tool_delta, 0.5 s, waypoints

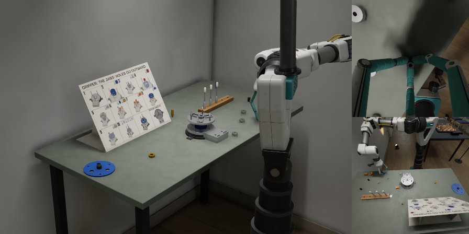R 404 1026 2340, 0 100 0, 73 0 -69, 9, tips 0 -10 198, 9 5 199, -10 6 199. Base. Camera 1043, 0 40 92, 100 -1 0

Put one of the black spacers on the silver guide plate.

R430456454499500500491t500509497i488493495m513492495 B500500500
